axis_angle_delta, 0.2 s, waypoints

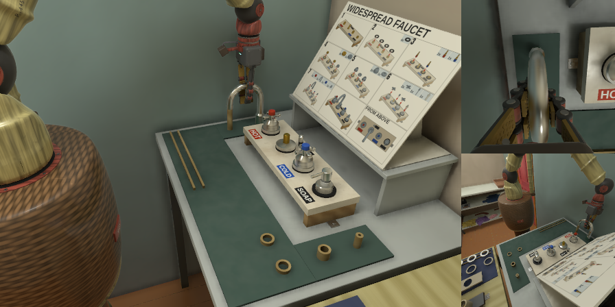R 555 470 101, 0 -1 -100, 24 -97 1, 15. Camera 398 -597 599, 8 83 -55, 100 -10 -1

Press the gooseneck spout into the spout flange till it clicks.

position: 0.2 0.1 3.5; rotation: 0.96 -0.25 -0.11 0.2; gripper: 0.6
